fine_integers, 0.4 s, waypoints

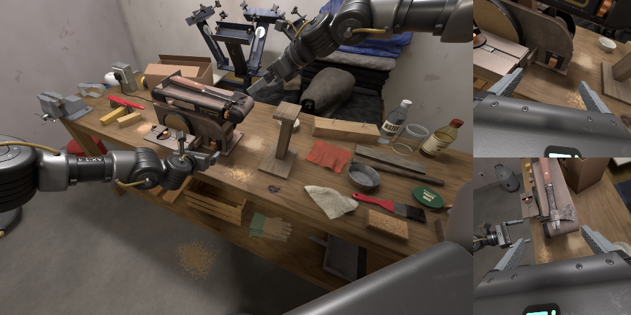R 676 -294 345, 53 47 -70, 67 -75 0, 110. L 667 -79 117, 75 -47 -47, -53 -85 0, 110. Camera 127 -27 630, 66 -23 -72, -33 -95 0
67639,-29372,34547,-24967,-9538,-10414,10978,66697,-7922,11731,23783,-6889,14289,10971

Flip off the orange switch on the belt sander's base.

done
